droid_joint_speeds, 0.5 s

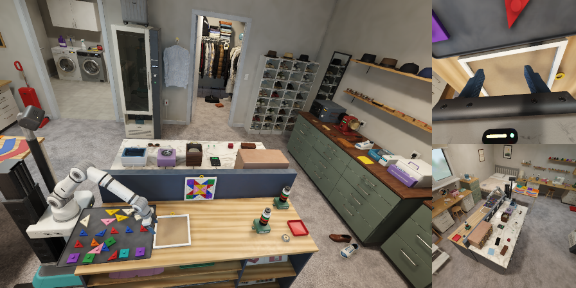R joints 22 33 87 8 40 -22, 681 -232 76, 34 -4 -94, 10 100 -1, 71. Torso joints 359. Base. Camera 802 -1061 1255, 20 83 -53, 98 -16 13

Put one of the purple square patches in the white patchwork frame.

[0.28, -0.15, 0.36, -0.08, -0.51, 0.36, 0.76, 0.000, 0.000, 0.000, 0.000]
